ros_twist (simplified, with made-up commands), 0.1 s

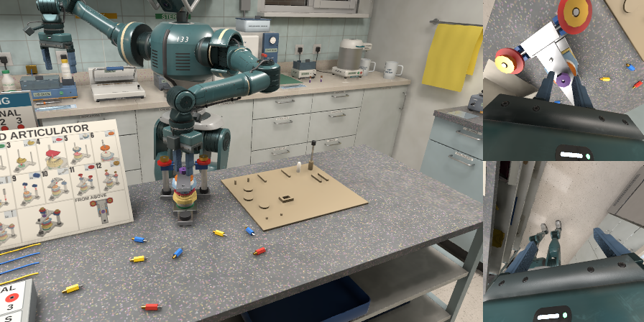R 375 -300 342, 0 0 -100, 0 -100 0, 110. L 527 307 139, 0 0 -100, 22 98 0, 35. Base. Camera 1299 813 600, -83 -35 -43, -40 92 3

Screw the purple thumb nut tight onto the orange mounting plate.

right_twist: {linear: {x: 0.000, y: 0.000, z: 0.000}, angular: {x: 0.00, y: 0.00, z: 0.00}}
right_gripper: {position: 0.110}
left_twist: {linear: {x: 0.000, y: 0.000, z: 0.000}, angular: {x: 0.00, y: 0.00, z: 1.00}}
left_gripper: {position: 0.035}
cmd_vel: {linear: {x: 0.000, y: 0.000}, angular: {z: 0.00}}
